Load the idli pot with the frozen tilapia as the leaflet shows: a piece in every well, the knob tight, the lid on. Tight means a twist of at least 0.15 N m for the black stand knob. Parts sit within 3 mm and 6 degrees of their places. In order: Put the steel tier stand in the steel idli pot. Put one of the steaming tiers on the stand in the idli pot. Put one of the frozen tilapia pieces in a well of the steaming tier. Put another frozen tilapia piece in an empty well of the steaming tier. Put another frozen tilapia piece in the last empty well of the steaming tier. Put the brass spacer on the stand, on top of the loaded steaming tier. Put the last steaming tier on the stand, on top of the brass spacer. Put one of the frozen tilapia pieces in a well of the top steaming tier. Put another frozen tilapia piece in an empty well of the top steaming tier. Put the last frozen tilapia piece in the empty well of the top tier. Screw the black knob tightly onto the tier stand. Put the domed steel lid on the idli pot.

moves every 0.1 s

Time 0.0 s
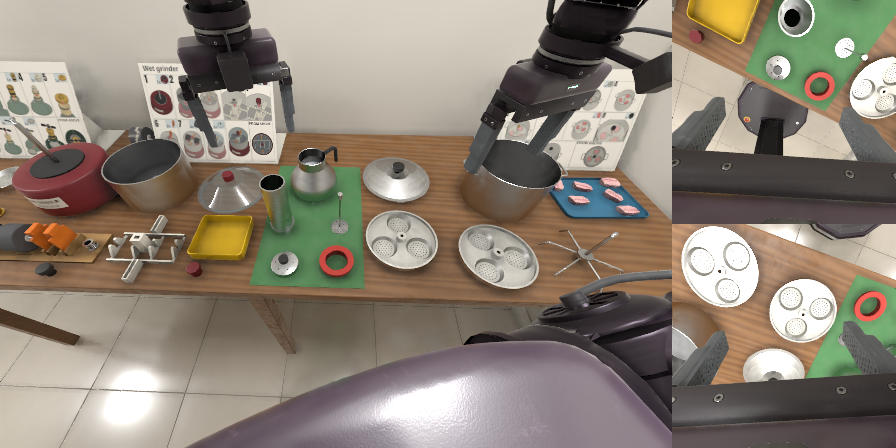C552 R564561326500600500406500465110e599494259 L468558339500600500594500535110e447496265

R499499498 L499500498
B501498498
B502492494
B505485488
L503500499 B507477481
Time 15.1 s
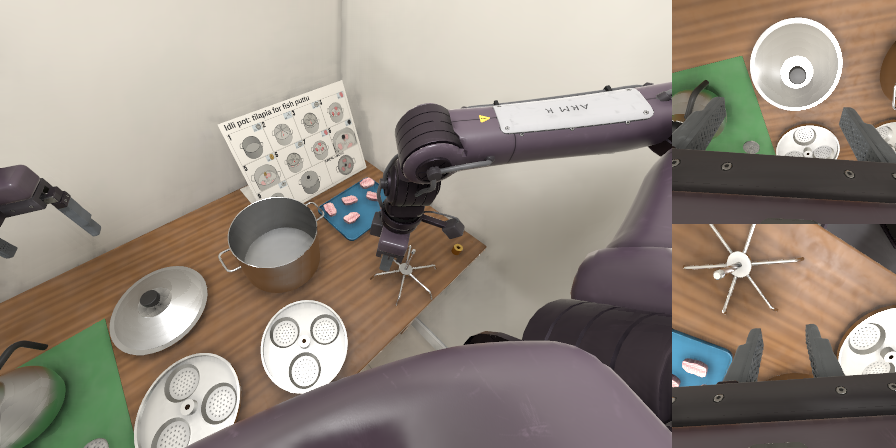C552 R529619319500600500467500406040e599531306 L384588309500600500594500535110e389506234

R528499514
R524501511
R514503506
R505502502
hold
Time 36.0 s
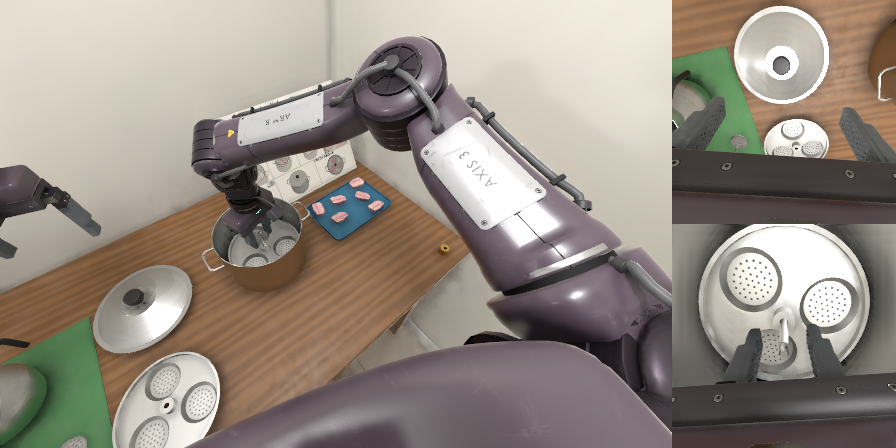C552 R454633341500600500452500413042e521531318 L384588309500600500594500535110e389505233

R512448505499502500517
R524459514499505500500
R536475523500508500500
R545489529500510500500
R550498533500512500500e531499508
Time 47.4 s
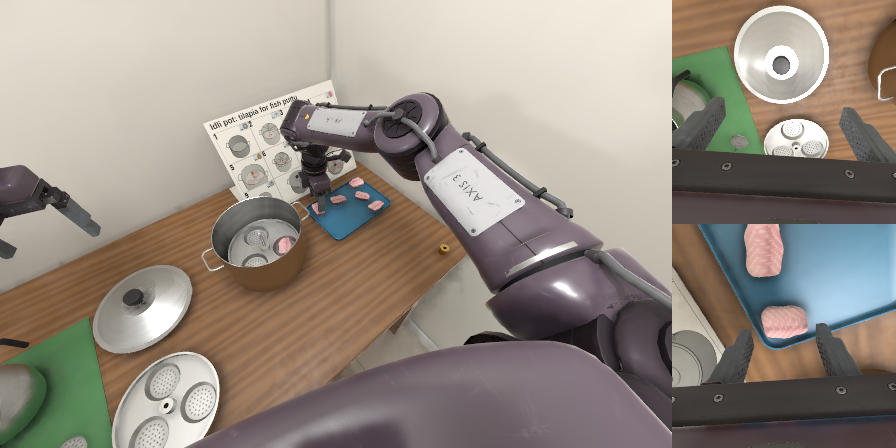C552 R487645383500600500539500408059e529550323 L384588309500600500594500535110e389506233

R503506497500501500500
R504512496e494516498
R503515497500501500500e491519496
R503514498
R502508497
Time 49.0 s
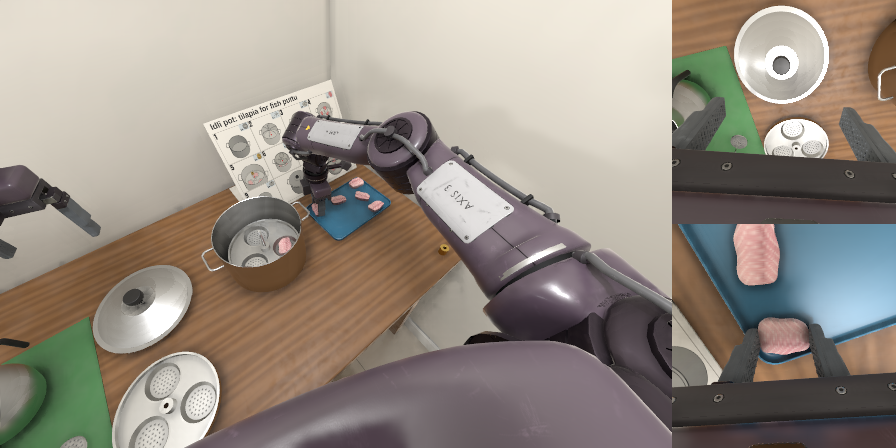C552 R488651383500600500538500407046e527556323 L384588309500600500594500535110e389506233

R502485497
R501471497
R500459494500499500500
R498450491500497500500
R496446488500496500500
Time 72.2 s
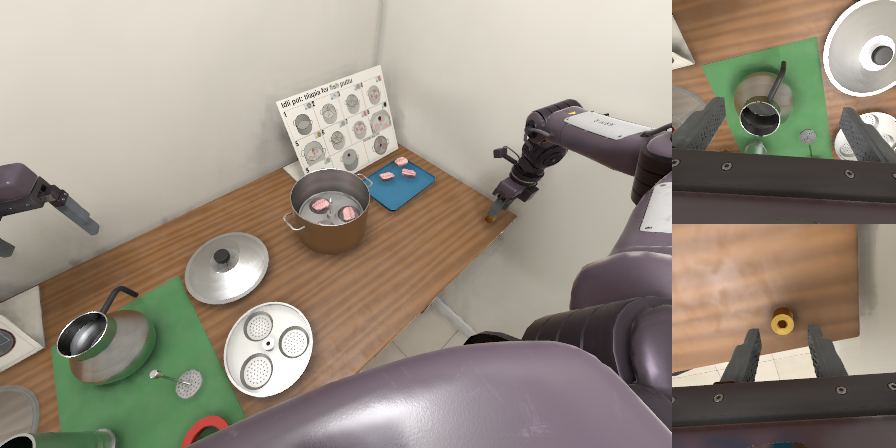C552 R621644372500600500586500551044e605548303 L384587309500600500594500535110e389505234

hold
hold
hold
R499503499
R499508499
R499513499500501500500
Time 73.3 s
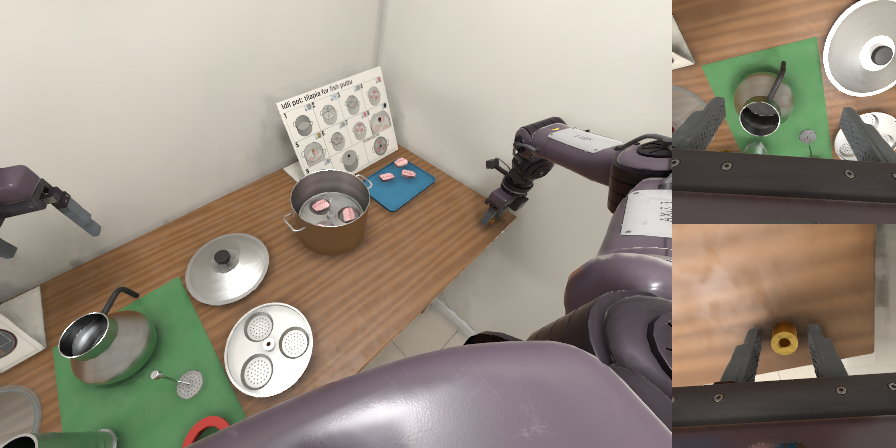C552 R621654372500600500586500550044e603554305 L384588309500600500594500535110e388506233

hold
R499498499500500500469
hold
hold
hold
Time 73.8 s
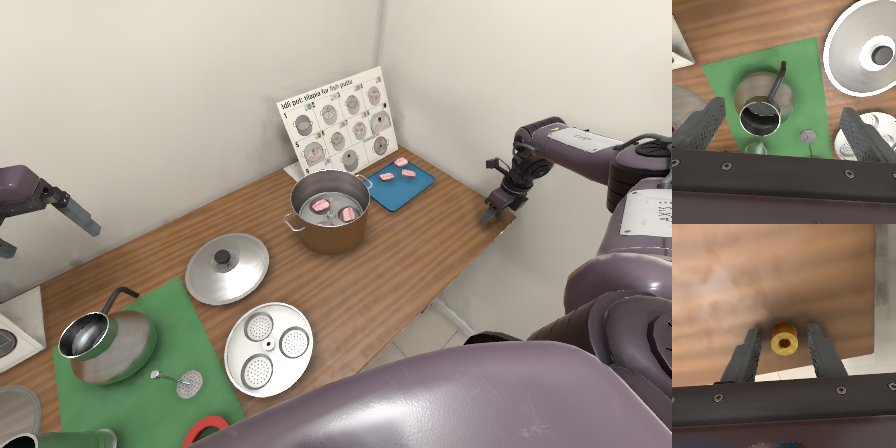C552 R621653372500600500586500550040e603554305 L384588309500600500594500535110e388506234

hold
hold
hold
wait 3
R499492498
R496483498
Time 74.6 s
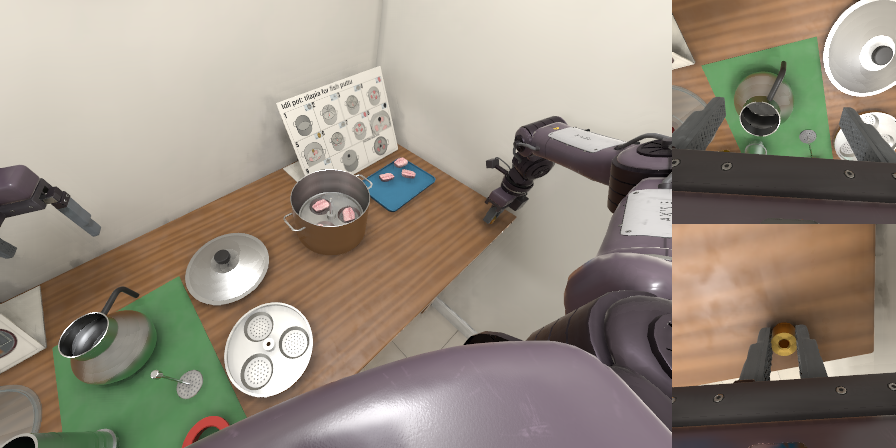C552 R621653372500600500586500550021e604553305 L384588309500600500594500535110e388506234

R488471498
R477462497
R460465497
R448472496
R442477496
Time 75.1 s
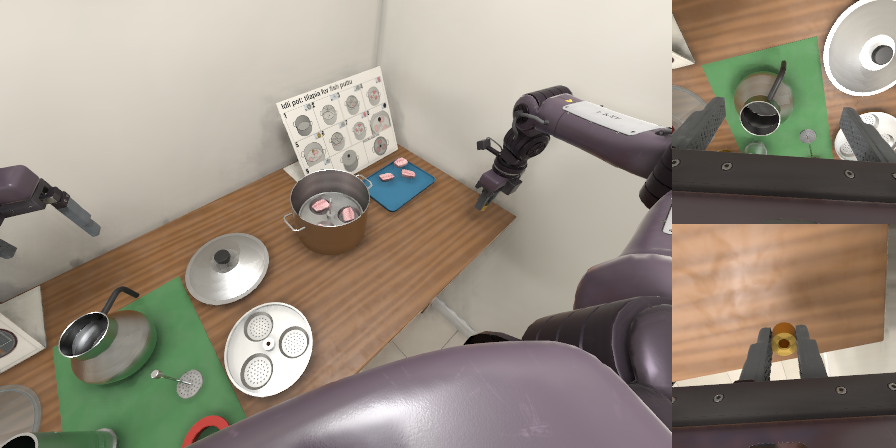C552 R604636372500600500586500550021e608548300 L384588309500600500594500535110e388506234

R440479496
R440480496e487488513
R441479496500500500500e483480515
R440479497e478479518
R441479496e475481519
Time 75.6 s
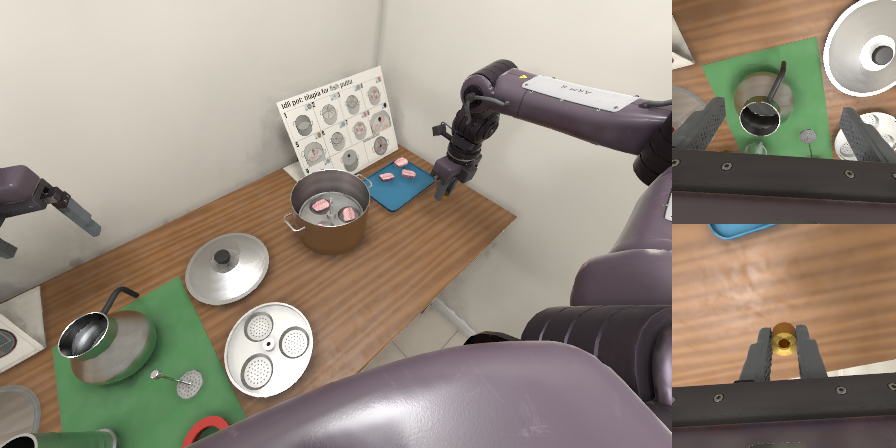C552 R574626371500600500586500550021e602540306 L384588309500600500594500535110e388506234

R441479496e473483519
R441480496e468480519
R441482496e464481519
R440483496e460481518
R439487496e455483517
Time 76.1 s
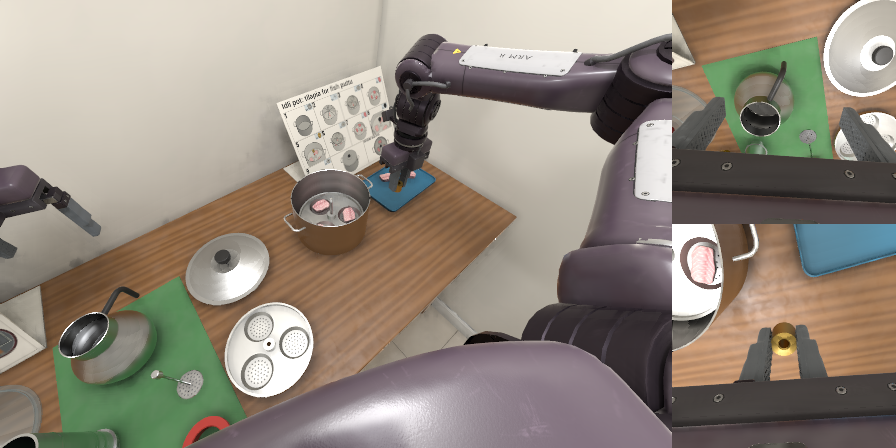C552 R541616370500600500586500550021e585529315 L384588309500600500594500535110e389506233

R439491496e453489516
R439496496e451496515
R441498496e448495512
R450500497e453495507
R461501497
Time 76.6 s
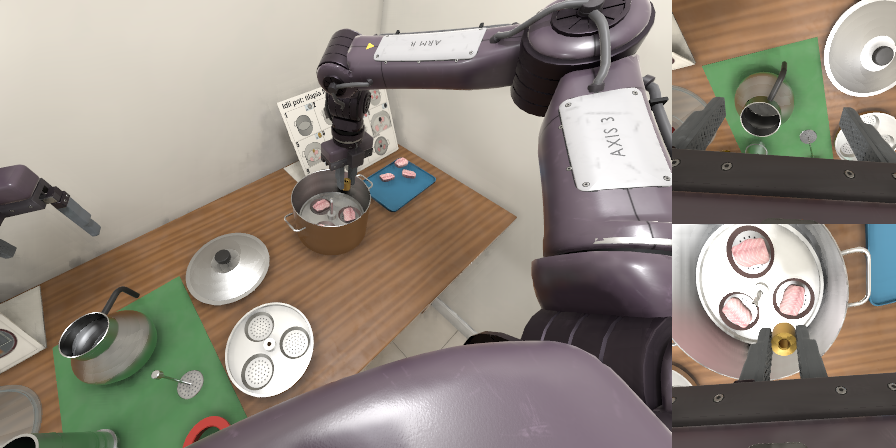C552 R505613369501600500586499550021e561524322 L384588309500600500594500535110e389505233

R475505498
R487507499
R496506499
hold
hold
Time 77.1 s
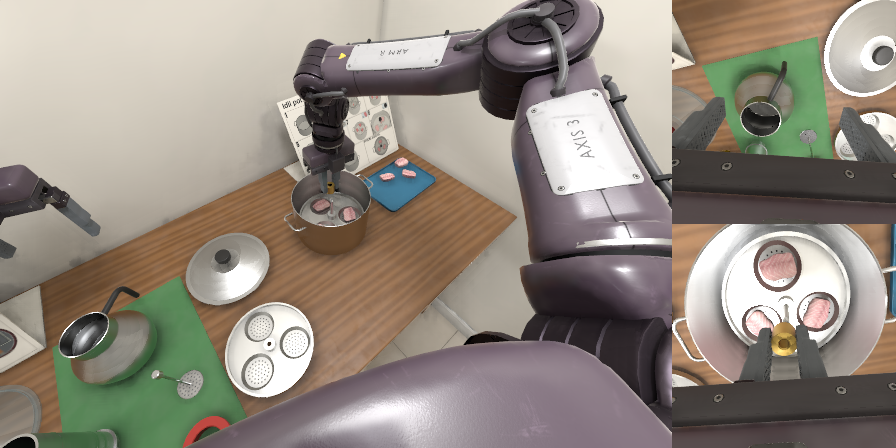C552 R497616369500600500586500550021e554526323 L384588309500600500594500535110e389505233

hold
hold
hold
R502499499
R503499499
hold
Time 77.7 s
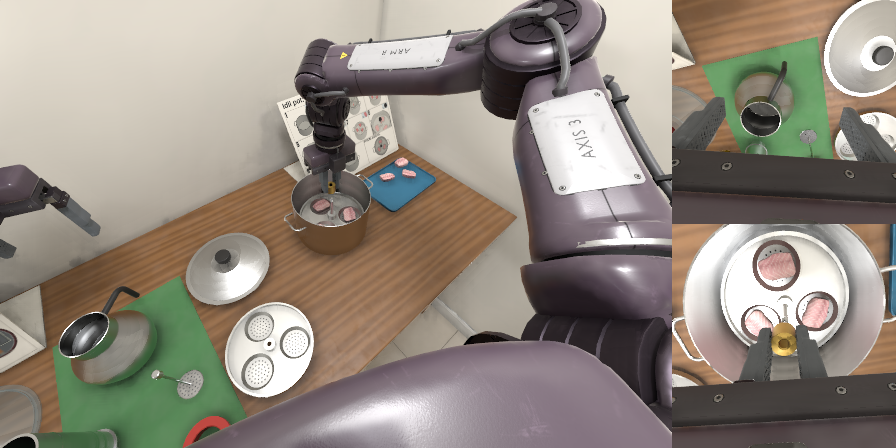C552 R498616369500600500586500550021e554526323 L384588309500600500594500535110e389505233

hold
hold
R502505498
R503510498
R503514498
R502516498
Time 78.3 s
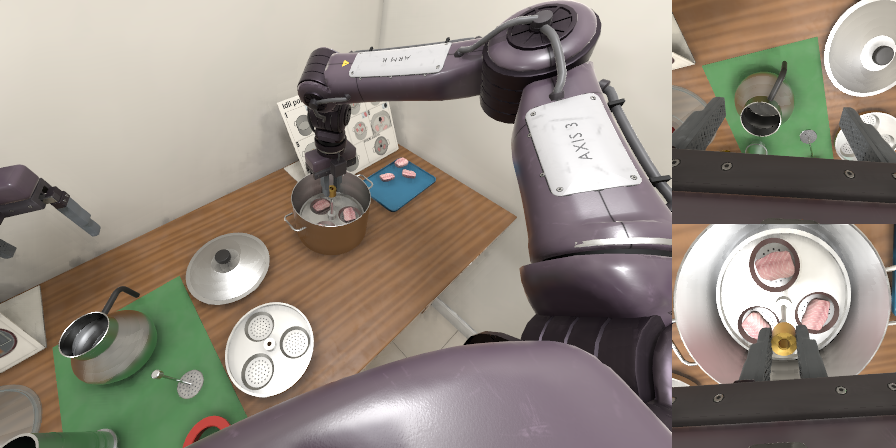C552 R498620368500600500586500550021e555528324 L384588309500600500594500535110e389505233

R501515499
R501511499
hold
R501500499
hold
hold
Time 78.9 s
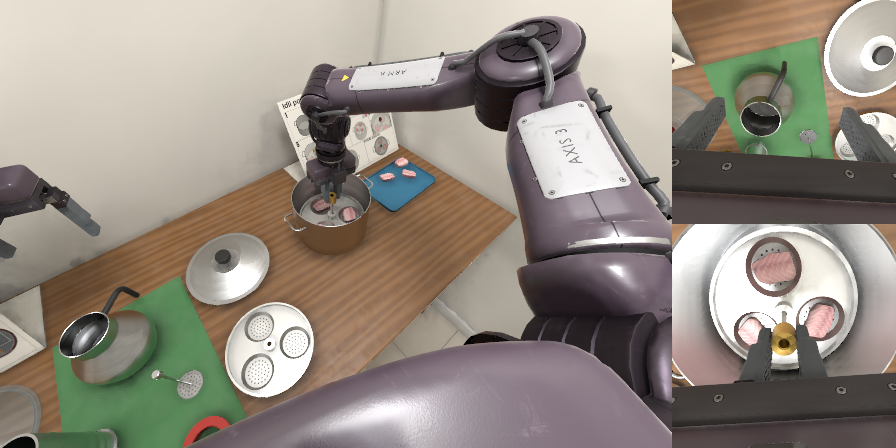C552 R498625368500600500586500550021e555531324 L384588309500600500594500535110e389505233

R501503499
R501508499
R500515499
R500520499
R500520499
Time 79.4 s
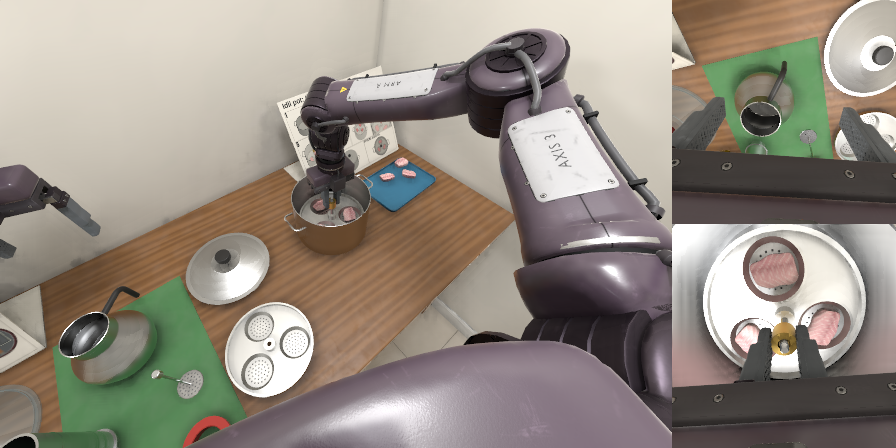C552 R498631368500600500586500550021e553534325 L384588309500600500594500535110e389505233

R501518499
R501513499
R501508499500500500519
R501504499
hold
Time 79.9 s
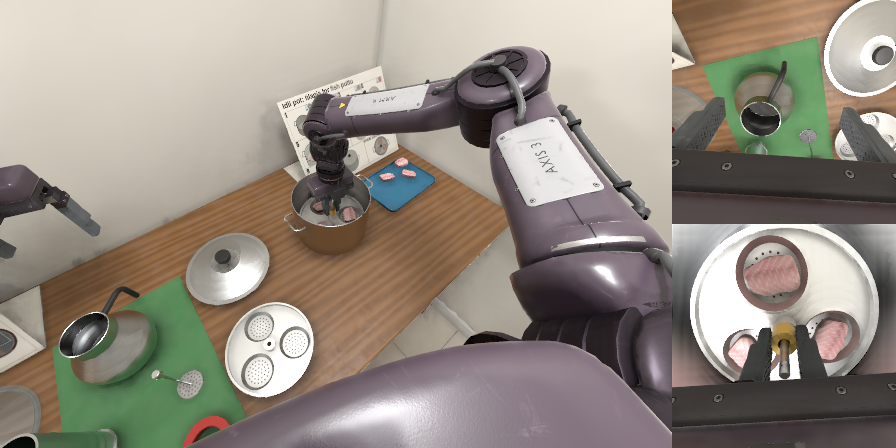C552 R498638368500600500586500550021e552538326 L384588309500600500594500535110e389505233

hold
hold
hold
hold
R501499499
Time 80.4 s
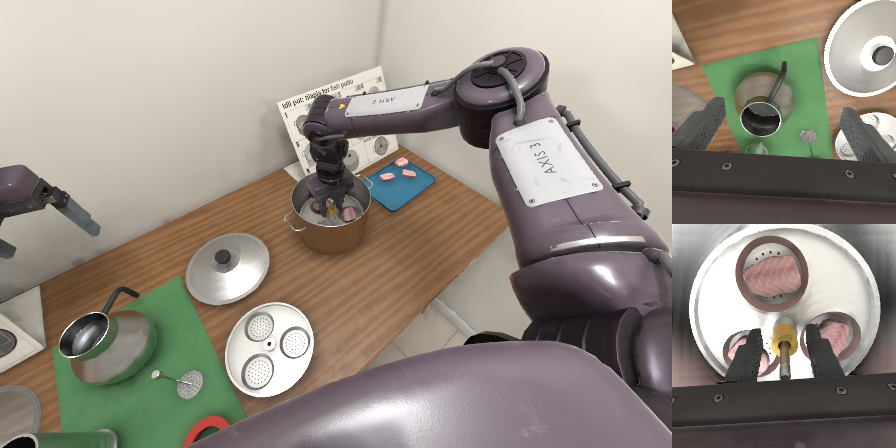C552 R498638368500600500586500550040e552538326 L384588309500600500594500535110e389505233

hold
hold
hold
R501492499
R501483499
R501468498
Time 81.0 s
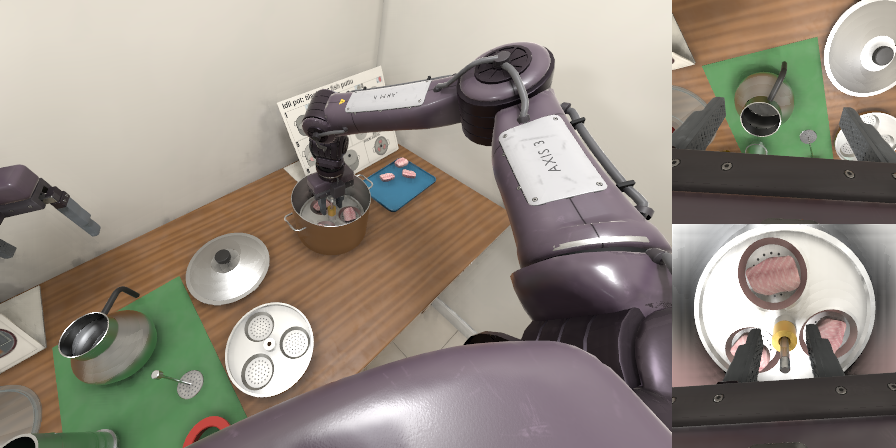C552 R498636369500600500586500550040e553536325 L384588309500600500594500535110e389505233

R501455496
R497450489e501473493
R493454479500500500504
R487468464e501480493
R482483451e498482493
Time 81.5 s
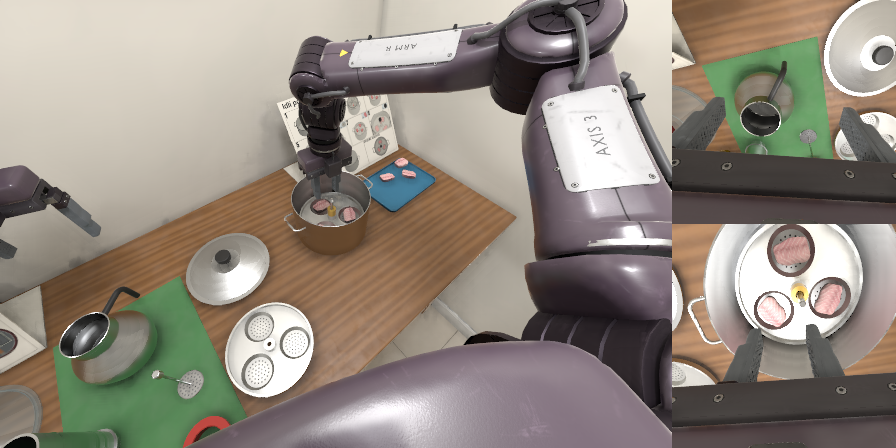C552 R494612359500600501586500550040e557523322 L384588309500600500594500535110e389506233

R480493444e495488495
R479498442
R478503442
R478507442
R480515444
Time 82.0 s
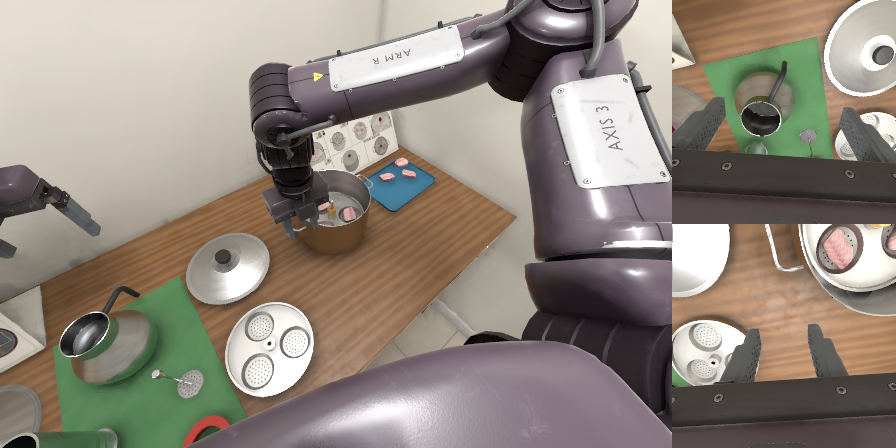C552 R482612328500600501586499550044e552520321 L384588309500600500594500535110e389506234

R481523446
R481529449
R482533451e464517501
R483535452
R484535453
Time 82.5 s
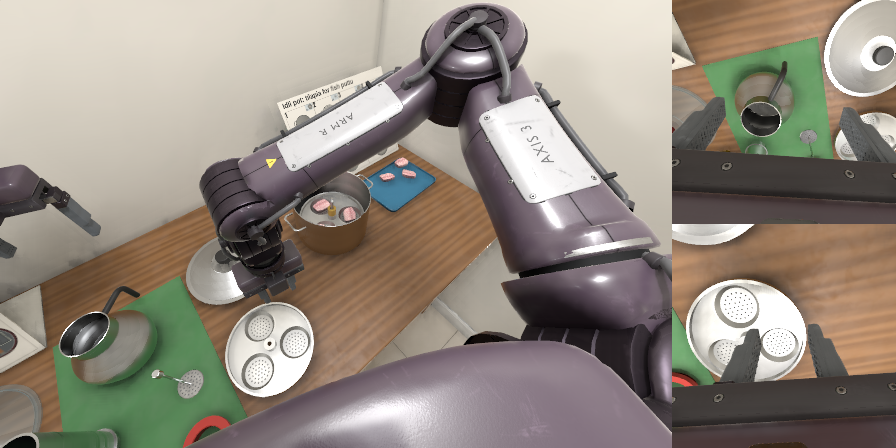C552 R470628300501600500586499550044e534529322 L384588309500600500594500535110e389506234

R486533457
R488529464
R491521475
R496513486
R500506494
